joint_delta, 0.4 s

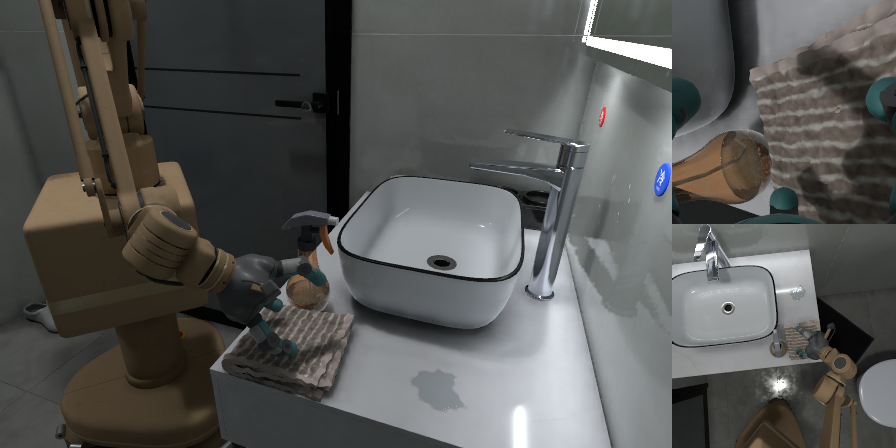R joints 84 55 148 49 80 98, 252 -591 81, 76 -9 -64, -64 8 -77, 104, tips 0 -63 119, 54 31 120, -54 31 120. Torso joints 24. Camera 96 -1112 480, 37 83 -43, 91 -41 0

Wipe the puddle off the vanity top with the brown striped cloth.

R499511506500500500501i500500500m500500500
